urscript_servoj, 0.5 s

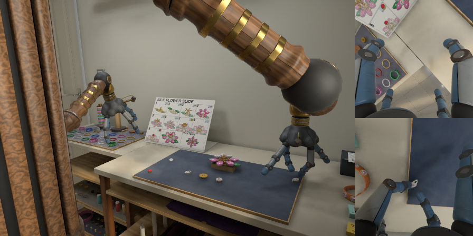R joints 66 53 -89 77 53 -83 -37, 669 -491 58, 0 0 -100, 64 77 0, 24, tips 0 -22 179, 143 0 160, 0 22 179, -146 0 158. L joints 6 0 10 120 5 -100 76, 582 353 144, 34 0 -94, 0 -100 0, 195, tips 0 110 179, 110 0 179, 0 -110 179, -110 0 179. Torso joints 492. Base. Camera -298 -603 470, 81 55 -21, 55 -83 -4
servoj([1.1537, 0.9217, -1.5574, 1.3456, 0.9336, -1.4451, -0.6512]) # right
rq_move(224) # right
set_thumb([0.000, -0.022, 0.179]) # right
set_index([0.143, 0.000, 0.160]) # right
set_middle([0.000, 0.022, 0.179]) # right
set_ring([-0.146, 0.000, 0.158]) # right
servoj([0.1071, -0.0055, 0.1669, 2.0966, 0.0950, -1.7509, 1.3291]) # left
rq_move(0) # left
set_thumb([0.000, 0.110, 0.179]) # left
set_index([0.110, 0.000, 0.179]) # left
set_middle([0.000, -0.110, 0.179]) # left
set_ring([-0.110, 0.000, 0.179]) # left
set_torso([0.492])
set_base([0.000, 0.000, 0.0000])

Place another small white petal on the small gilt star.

servoj([1.1370, 0.8988, -1.5619, 1.2913, 0.9193, -1.4050, -0.6814]) # right
rq_move(216) # right
set_thumb([0.000, -0.025, 0.179]) # right
set_index([0.147, 0.000, 0.156]) # right
set_middle([0.000, 0.025, 0.179]) # right
set_ring([-0.147, 0.000, 0.157]) # right
set_base([0.000, 0.000, -0.0001])
